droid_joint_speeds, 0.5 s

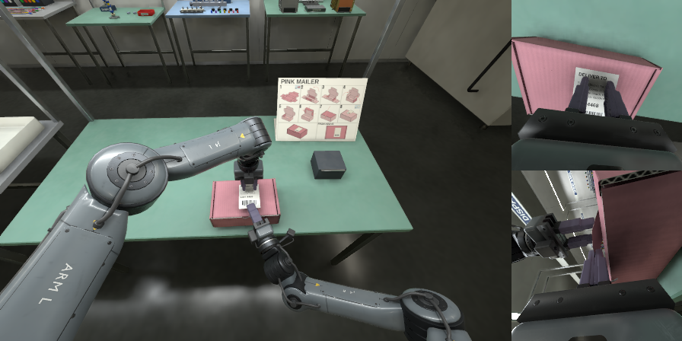R joints 50 22 -106 94 55 -26 -44, 541 68 97, 85 52 0, 0 0 -100, 0. L joints 100 1 -126 52 -66 29 -25, 627 88 105, 0 0 -100, 20 -98 0, 30. Torso joints 385. Base. Head 8 52. Camera 234 10 712, 61 8 -79, 14 -99 0

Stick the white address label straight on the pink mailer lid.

[0.01, 0.02, 0.00, 0.03, 0.00, -0.01, -0.01, 0.86, -0.06, -0.02, -0.01, -0.04, 0.04, -0.02, 0.00, 0.68, 0.000, 0.000, 0.000, 0.000, 0.00, 0.00]
